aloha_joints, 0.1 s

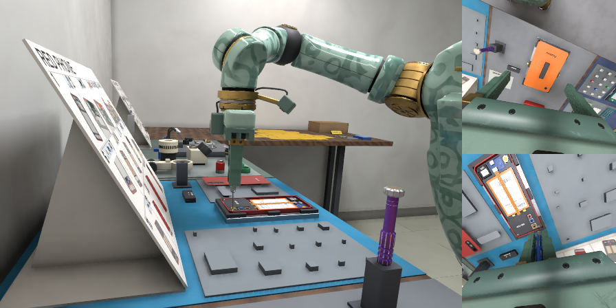R joints 136 43 -121 100 -99 90 -139, 568 -244 78, 0 0 -100, 32 95 0, 13. L joints 138 44 -95 97 159 -128 101, 535 224 234, 0 0 -100, 0 100 0, 110. Torso joints 142. Base. Camera 807 268 221, -40 -90 -18, -91 40 5
[2.417, 0.766, -1.658, 1.696, 2.777, -2.242, 1.763, 1.00, 2.377, 0.757, -2.112, 1.741, -1.729, 1.578, -2.432, 0.12, 0.142, 0.000, 0.000, 0.000]

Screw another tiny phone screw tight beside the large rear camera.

[2.417, 0.766, -1.658, 1.696, 2.776, -2.242, 1.763, 1.00, 2.377, 0.757, -2.113, 1.736, -1.728, 1.579, -2.438, 0.00, 0.142, 0.000, 0.000, 0.000]
